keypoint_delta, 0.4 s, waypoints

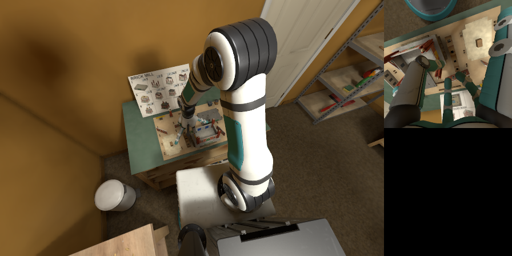R -20 752 443, 0 100 3, -61 -2 79, 34, tips 0 -25 146, 112 -37 129, 15 20 146, -15 21 146, -111 -36 131. Base. Camera 920, 0 86 51, 100 0 0

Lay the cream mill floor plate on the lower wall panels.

R435536483524499527475500463t500500500i499500501m500500500r500499500l498499498 B500500500
